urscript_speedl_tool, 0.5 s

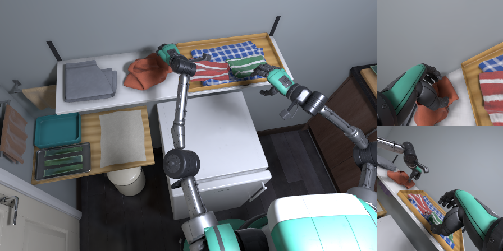R 295 783 602, -36 81 47, -50 -59 63, 59, tips 15 10 125, 21 84 125, 4 84 125, -12 85 122, -28 87 109. L -43 845 760, -16 93 34, 40 37 -84, 51, tips 15 -14 124, 21 -80 125, 4 -80 125, -13 -81 122, -27 -82 110. Base. Camera 1360, 4 88 47, 100 -4 0

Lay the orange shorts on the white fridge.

speedl(in_tool([0.000, 0.000, 0.000, 0.00, 0.00, 0.00]), a=5) # right
rq_move(96) # right
set_thumb([0.000, 0.000, 0.000]) # right
set_index([0.000, 0.000, 0.000]) # right
set_middle([0.000, 0.000, 0.000]) # right
set_ring([0.000, 0.000, 0.000]) # right
set_little([0.000, 0.000, 0.000]) # right
speedl(in_tool([0.001, 0.006, 0.050, -0.06, 0.14, -0.05]), a=5) # left
rq_move(108) # left
set_thumb([0.000, 0.000, 0.000]) # left
set_index([0.000, 0.000, 0.000]) # left
set_middle([0.000, 0.000, 0.000]) # left
set_ring([0.000, 0.000, 0.000]) # left
set_little([0.000, 0.000, 0.000]) # left
set_base([0.000, 0.000, 0.000])
